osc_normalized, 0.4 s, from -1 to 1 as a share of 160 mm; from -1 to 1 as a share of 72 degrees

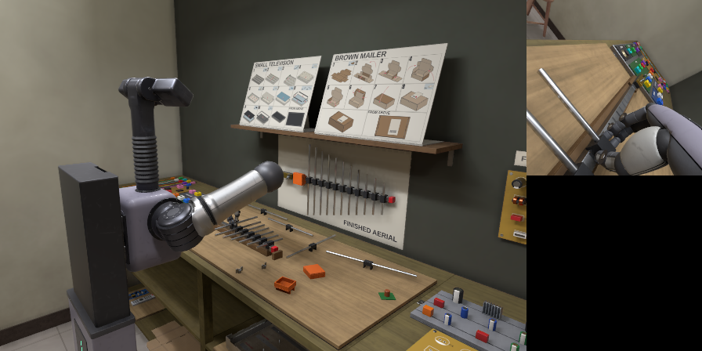R 446 151 70, 2 4 -100, -3 100 4, 11, tips 12 27 105, 19 51 105, 5 50 105, -9 37 47. Base. Camera -330 -981 572, 62 75 -22, 77 -63 0

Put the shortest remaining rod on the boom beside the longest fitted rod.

[-0.001, 0.001, -0.030, 0.000, 0.000, 0.000, 1.00, 0.000, 0.000, 0.000, 0.000, 0.000, 0.000, 0.000, 0.000, 0.000, 0.000, 0.000, 0.000, 0.000, 0.000, 0.000]
